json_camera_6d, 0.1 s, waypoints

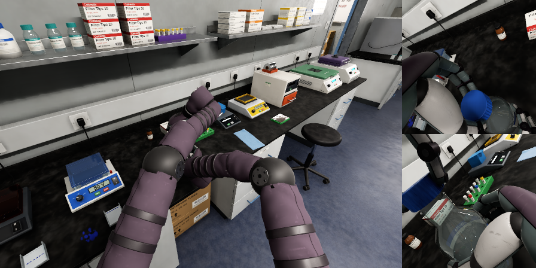R -100 95 960, -73 -7 68, 63 -45 63, 68, tips 16 -1 140, 21 81 141, 4 83 141, -13 85 136, -28 80 121. L -98 11 893, 0 81 58, 95 17 -24, 41, tips 15 -10 140, 24 -67 141, 6 -66 140, -9 -37 57, -23 -35 52. Camera 723, 0 -82 -58
{"right": {"position": [-0.100, 0.095, 0.960], "rotation": [-0.264, -0.890, -0.373, 0.633, -0.452, 0.629], "gripper": 0.068, "thumb": [0.016, -0.001, 0.140], "index": [0.021, 0.081, 0.141], "middle": [0.004, 0.083, 0.141], "ring": [-0.013, 0.085, 0.136], "little": [-0.028, 0.080, 0.121]}, "left": {"position": [-0.098, 0.011, 0.893], "rotation": [0.298, -0.559, 0.774, 0.955, 0.173, -0.243], "gripper": 0.041, "thumb": [0.015, -0.010, 0.140], "index": [0.024, -0.067, 0.141], "middle": [0.006, -0.066, 0.140], "ring": [-0.009, -0.037, 0.057], "little": [-0.023, -0.035, 0.052]}}

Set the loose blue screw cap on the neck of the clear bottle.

{"right": {"position": [-0.099, 0.096, 0.959], "rotation": [-0.261, -0.894, -0.364, 0.635, -0.443, 0.633], "gripper": 0.054, "thumb": [0.016, 0.027, 0.138], "index": [0.020, 0.065, 0.138], "middle": [0.004, 0.072, 0.139], "ring": [-0.013, 0.080, 0.135], "little": [-0.028, 0.077, 0.121]}, "left": {"position": [-0.098, 0.021, 0.899], "rotation": [0.297, -0.553, 0.778, 0.955, 0.171, -0.243], "gripper": 0.026, "thumb": [0.016, -0.031, 0.137], "index": [0.022, -0.056, 0.138], "middle": [0.006, -0.056, 0.137], "ring": [-0.009, -0.037, 0.057], "little": [-0.023, -0.035, 0.052]}}
